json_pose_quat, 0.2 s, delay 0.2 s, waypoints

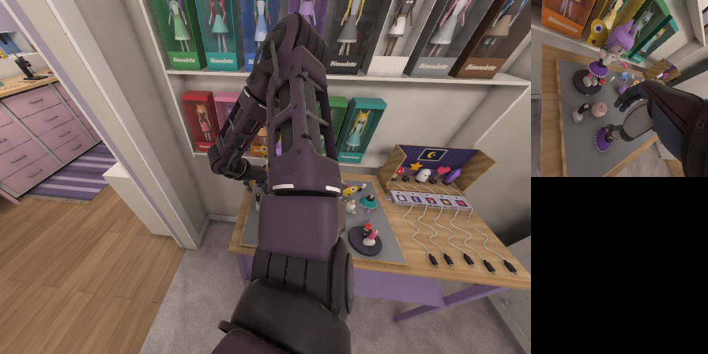R 270 -455 983, -3 -1 -100, -51 -86 2, 32, tips 13 17 104, 20 62 105, 5 62 105, -8 34 55, -18 33 50. Base. Head -68 43. Camera 81 -80 1427, 27 -67 -69, -93 -38 0
{"arm": {"position": [0.270, -0.455, 0.983], "rotation": [0.009, 0.964, -0.267, -0.011], "gripper": 0.032, "thumb": [0.013, 0.017, 0.104], "index": [0.020, 0.062, 0.105], "middle": [0.005, 0.062, 0.105], "ring": [-0.008, 0.034, 0.055], "little": [-0.018, 0.033, 0.050]}, "base": [0.000, 0.000, 0.000], "head": [-1.184, 0.756]}

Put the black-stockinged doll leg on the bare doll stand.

{"arm": {"position": [0.274, -0.492, 0.933], "rotation": [0.002, 0.984, -0.180, -0.003], "gripper": 0.031, "thumb": [0.013, 0.018, 0.104], "index": [0.020, 0.061, 0.105], "middle": [0.005, 0.061, 0.105], "little": [-0.017, 0.032, 0.049]}}
